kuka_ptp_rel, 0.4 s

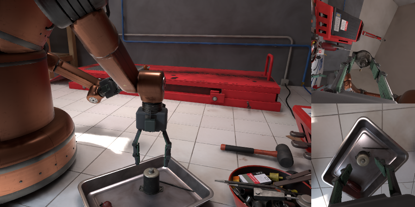R joints 21 59 -48 103 34 -56 -5, 453 -391 123, 0 0 -100, 83 -56 0, 84. L joints 18 5 -4 68 143 -73 -52, 545 2 333, 53 -70 47, -29 38 88, 54. Torso joints 15. Camera 160 -961 535, 45 84 -31, 88 -47 1

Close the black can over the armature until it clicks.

R: PTP_REL {A1 1.92, A2 -5.44, A3 -2.08, A4 -9.81, A5 -0.93, A6 4.21, A7 -2.75}
L: GRIP(45.0)
